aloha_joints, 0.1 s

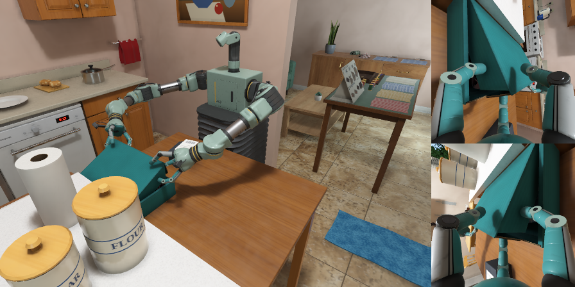R joints 80 39 -77 70 -72 43 -47, 722 -140 137, 52 74 -43, -37 -26 -89, 70, tips 0 -43 146, 37 22 146, -37 22 147. L joints 111 34 -140 77 -136 -25 85, 713 150 138, 57 -70 -43, 39 -23 89, 70, tips 0 43 146, 36 -21 146, -38 -21 146. Torso joints 254. Base. Camera 1183 840 710, -66 -56 -50, -64 77 -1
[1.934, 0.590, -2.446, 1.340, -2.367, -0.439, 1.490, 0.49, 0.000, 0.043, 0.146, 0.036, -0.021, 0.146, -0.038, -0.021, 0.146, 1.388, 0.682, -1.345, 1.215, -1.248, 0.756, -0.825, 0.49, 0.000, -0.043, 0.146, 0.037, 0.022, 0.146, -0.037, 0.022, 0.147, 0.254, 0.000, 0.000, 0.000]

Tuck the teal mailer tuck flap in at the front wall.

[1.928, 0.589, -2.441, 1.332, -2.366, -0.437, 1.484, 0.39, 0.000, 0.043, 0.146, 0.037, -0.019, 0.147, -0.032, -0.021, 0.145, 1.386, 0.678, -1.342, 1.209, -1.246, 0.754, -0.830, 0.48, 0.000, -0.044, 0.147, 0.038, 0.020, 0.146, -0.036, 0.022, 0.146, 0.254, 0.000, 0.000, 0.000]
